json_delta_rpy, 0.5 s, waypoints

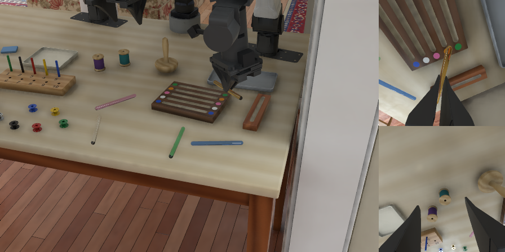R 261 -34 896, 8 5 -100, -4 100 5, 75. L 409 327 848, -4 11 -99, -85 52 9, 8. Camera 1263 689 1366, -73 -39 -56, -46 89 -2

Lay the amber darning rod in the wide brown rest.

{"right": {"position": {"x": -0.1, "y": 0.0, "z": 0.0}}, "left": {"position": {"x": -16.9, "y": -74.2, "z": -12.6}, "rotation": {"roll": -4.6, "pitch": -2.3, "yaw": 29.1}, "grip": 0.00}}
